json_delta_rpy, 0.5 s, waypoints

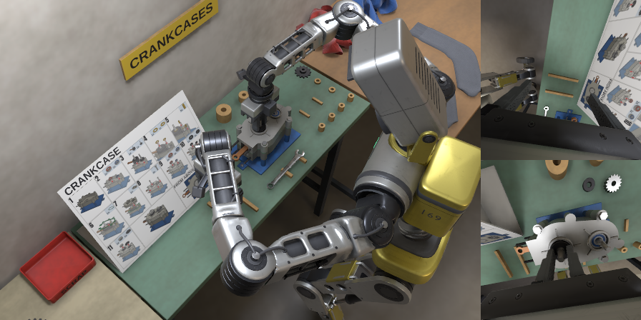R 444 -35 140, 0 0 -100, -19 -98 0, 23. L 407 247 192, 0 0 -100, 98 -19 0, 110. Base. Camera 40 769 1282, 28 -48 -83, -87 -50 0

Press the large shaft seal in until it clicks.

{"right": {"position": {"x": 0.1, "y": -0.6, "z": -0.8}, "rotation": {"roll": 0.0, "pitch": -0.1, "yaw": 0.0}, "grip": 0.42}, "left": {"position": {"x": 0.2, "y": -0.2, "z": 0.4}}, "base": {"forward": 0.1, "left": 0.0, "turn_left": 0.0}}
